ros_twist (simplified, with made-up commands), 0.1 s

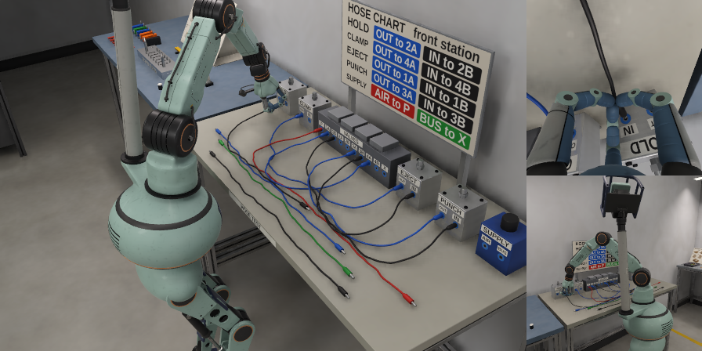R 489 329 40, 28 4 -96, 74 63 24, 2, tips 0 -8 132, 7 7 134, -9 2 130. Base. Camera -400 -1325 1004, 37 74 -56, 87 -48 -7

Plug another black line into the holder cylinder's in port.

twist: {linear: {x: 0.018, y: -0.005, z: -0.006}, angular: {x: 0.00, y: 0.00, z: 0.00}}
gripper: {position: 0.000}
thumb: {thumb_x: 0.000, thumb_y: 0.000, thumb_z: 0.000}
index: {index_x: 0.000, index_y: 0.000, index_z: 0.000}
middle: {middle_x: 0.000, middle_y: 0.000, middle_z: 0.000}
cmd_vel: {linear: {x: 0.000, y: 0.000}, angular: {z: 0.00}}
